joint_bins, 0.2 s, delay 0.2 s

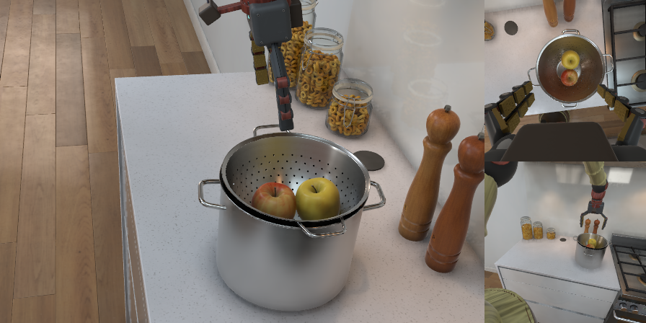R joints -23 36 15 70 4 48 -19, 731 318 318, 16 13 -98, 64 -77 1, 132. Torso joints 465. Camera 1129 -479 833, -40 71 -58, 84 53 7

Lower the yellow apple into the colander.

128 127 128 129 128 128 128 254 128
